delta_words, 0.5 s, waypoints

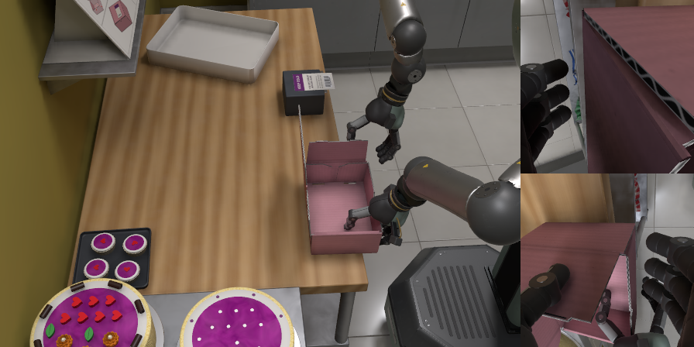R 245 1057 1082, -32 94 -14, 95 32 -3, 66, tips 0 -43 144, 23 41 147, 0 41 147, -23 41 147. L 235 1172 921, -39 90 18, -92 -40 -1, 66, tips 0 42 145, 23 -41 147, 0 -41 147, -23 -41 146. Base. Camera 1992, -1 73 69, 100 2 0

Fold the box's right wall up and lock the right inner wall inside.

R left 2 down 2 near 2 tipaway 0 open 1t500499501i500500500r500500500 L right 6 down 14 near 1 tipright 3 close 15t500483499i500500500m500500500r500500500 B500500501
